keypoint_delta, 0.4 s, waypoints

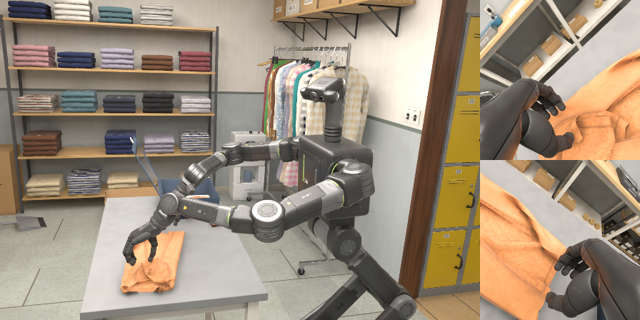R -259 661 1475, 0 100 0, -99 0 -13, 36, tips 15 21 124, 21 72 125, 4 72 126, -13 73 121, -28 75 109. L -294 655 1177, 0 100 0, 100 0 9, 36, tips 15 -21 124, 21 -72 125, 4 -72 125, -13 -72 122, -28 -74 109. Base. Camera 713, 1 26 97, 100 -4 0

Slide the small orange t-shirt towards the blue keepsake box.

R497465498505500503497500498t500500500i500500500m500500500r500500500l500500500 L503465499498499498507500502t500500500i499499500m500499500r500500500l500500500 B500500500
